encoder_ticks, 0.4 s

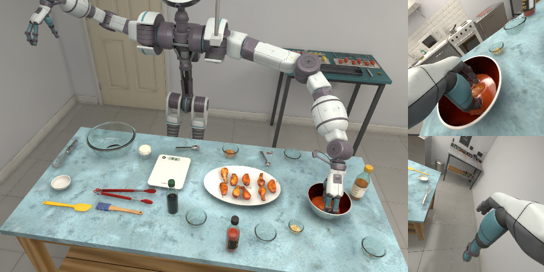R joints 111 131 -67 116 94 -86 5, 191 -740 449, 1 0 -100, 94 -34 1, 119, tips 21 -14 152, 30 130 154, 6 130 155. L joints 86 77 -108 60 131 -24 -38, 637 827 27, 9 1 -100, -99 -6 -9, 43, tips 21 -26 153, 30 -90 154, 6 -90 154. Torso joints 561. Base. Camera 1605 469 1060, -78 -16 -61, -22 97 3
3310,3536,1290,3367,3122,1075,2100,119,21,-14,152,30,130,154,6,130,155,3028,2929,819,2734,3540,1770,1617,43,21,-26,153,30,-90,154,6,-90,154,561,0,0,2048

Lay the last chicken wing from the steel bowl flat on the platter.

3311,3537,1291,3368,3123,1074,2100,119,21,-14,152,30,130,154,6,130,155,3063,2907,783,2715,3466,1719,1706,44,21,-26,153,30,-90,154,6,-90,154,561,0,0,2048
